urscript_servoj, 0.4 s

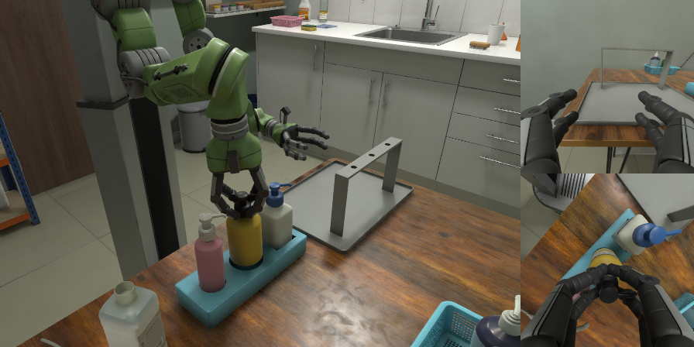R joints 37 -21 38 90 135 136 74, 359 -375 171, 7 7 -100, 94 33 9, 0, tips 19 -5 146, 18 7 146, -18 12 146, -18 -13 146. L joints 22 -26 25 41 -80 74 104, 418 125 72, 88 -47 -7, -47 -88 1, 88, tips 18 52 147, 18 -52 147, -18 -52 147, -18 52 146. Torso joints 833. Base. Camera 555 -919 558, -25 84 -48, 96 27 -2
servoj([0.6413, -0.3673, 0.6692, 1.5791, 2.3505, 2.3788, 1.2980]) # right
rq_move(255) # right
set_thumb([0.019, -0.005, 0.146]) # right
set_index([0.018, 0.007, 0.146]) # right
set_middle([-0.018, 0.012, 0.146]) # right
set_ring([-0.018, -0.013, 0.146]) # right
servoj([0.3835, -0.4484, 0.4303, 0.7082, -1.4046, 1.2849, 1.8077]) # left
rq_move(77) # left
set_thumb([0.018, 0.052, 0.147]) # left
set_index([0.018, -0.052, 0.147]) # left
set_middle([-0.018, -0.052, 0.147]) # left
set_ring([-0.018, 0.052, 0.146]) # left
set_torso([0.833])
set_base([0.000, 0.000, 0.0000])

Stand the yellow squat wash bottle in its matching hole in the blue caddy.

servoj([0.6403, -0.3583, 0.6531, 1.5752, 2.3649, 2.3581, 1.3125]) # right
set_thumb([0.018, 0.002, 0.142]) # right
set_index([0.018, -0.005, 0.140]) # right
set_middle([-0.018, 0.001, 0.142]) # right
set_ring([-0.018, -0.001, 0.141]) # right
rq_move(76) # left
set_index([0.018, -0.053, 0.147]) # left
set_middle([-0.018, -0.053, 0.146]) # left
set_base([0.000, 0.000, 0.0001])
